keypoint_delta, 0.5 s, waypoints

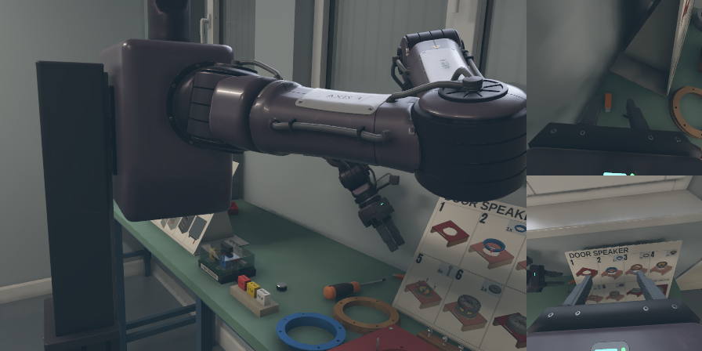R 393 145 790, 66 62 42, 53 0 -85, 80. L 356 400 1100, 51 79 -35, -56 -1 -83, 44. Base. Camera 498, 0 20 98, 100 -2 0

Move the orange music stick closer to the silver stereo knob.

R500500499502500497497500505 L518540499501500501501500502 B500500500
